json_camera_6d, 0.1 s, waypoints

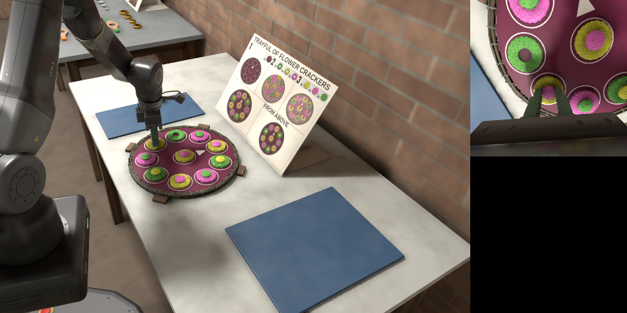R -250 -54 1159, -4 77 63, 25 62 -74, 24. Base. Camera 739, 4 -77 -63
{"arm": {"position": [-0.250, -0.054, 1.159], "rotation": [0.967, -0.129, 0.220, 0.252, 0.622, -0.741], "gripper": 0.024}, "base": [0.000, 0.000, 0.000]}

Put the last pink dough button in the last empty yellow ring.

{"arm": {"position": [-0.250, -0.054, 1.159], "rotation": [0.969, -0.122, 0.215, 0.244, 0.623, -0.743], "gripper": 0.043}, "base": [0.000, 0.001, 0.000]}
